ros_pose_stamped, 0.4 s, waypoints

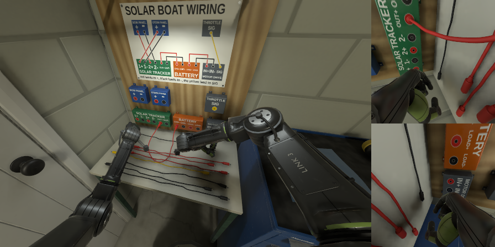R 518 -175 58, -23 -75 -62, 96 -28 -1, 11, tips 18 29 106, 18 65 108, 7 43 74, -10 40 66, -21 40 59. L 656 328 56, 24 74 -63, -95 33 2, 10, tips 18 -29 106, 18 -65 107, 7 -43 74, -10 -41 66, -21 -39 60. Base. Head -2 39. Camera 109 -2 585, 77 -3 -63, -3 -100 0
right_pose: {position: {x: 0.5176, y: -0.1753, z: 0.0584}, orientation: {x: 0.721, y: 0.541, z: -0.350, w: 0.256}}
right_gripper: {position: 0.0106}
right_thumb: {thumb_x: 0.0177, thumb_y: 0.0287, thumb_z: 0.1064}
right_index: {index_x: 0.0177, index_y: 0.0651, index_z: 0.1080}
right_middle: {middle_x: 0.0066, middle_y: 0.0434, middle_z: 0.0745}
right_ring: {ring_x: -0.0097, ring_y: 0.0400, ring_z: 0.0660}
right_little: {little_x: -0.0213, little_y: 0.0395, little_z: 0.0591}
left_pose: {position: {x: 0.6561, y: 0.3280, z: 0.0564}, orientation: {x: -0.521, y: 0.738, z: 0.257, w: 0.344}}
left_gripper: {position: 0.0097}
left_thumb: {thumb_x: 0.0180, thumb_y: -0.0293, thumb_z: 0.1061}
left_index: {index_x: 0.0176, index_y: -0.0649, index_z: 0.1074}
left_middle: {middle_x: 0.0066, middle_y: -0.0432, middle_z: 0.0742}
left_ring: {ring_x: -0.0101, ring_y: -0.0406, ring_z: 0.0659}
left_little: {little_x: -0.0215, little_y: -0.0391, little_z: 0.0597}
base: {forward: 0.0000, left: 0.0000, turn_left: 0.000}
head: {pan: -0.034, tilt: 0.682}

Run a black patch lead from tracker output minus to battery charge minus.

right_pose: {position: {x: 0.5756, y: -0.1721, z: 0.0541}, orientation: {x: 0.717, y: 0.549, z: -0.344, w: 0.259}}
right_gripper: {position: 0.0109}
right_thumb: {thumb_x: 0.0177, thumb_y: 0.0281, thumb_z: 0.1066}
right_index: {index_x: 0.0178, index_y: 0.0653, index_z: 0.1084}
right_middle: {middle_x: 0.0066, middle_y: 0.0434, middle_z: 0.0741}
right_ring: {ring_x: -0.0097, ring_y: 0.0399, ring_z: 0.0660}
right_little: {little_x: -0.0211, little_y: 0.0395, little_z: 0.0588}
left_pose: {position: {x: 0.7118, y: 0.3334, z: 0.0534}, orientation: {x: -0.516, y: 0.741, z: 0.251, w: 0.349}}
left_gripper: {position: 0.0099}
left_index: {index_x: 0.0176, index_y: -0.0648, index_z: 0.1074}
left_middle: {middle_x: 0.0066, middle_y: -0.0433, middle_z: 0.0741}
left_ring: {ring_x: -0.0101, ring_y: -0.0406, ring_z: 0.0660}
left_little: {little_x: -0.0206, little_y: -0.0390, little_z: 0.0589}
head: {pan: -0.032, tilt: 0.681}
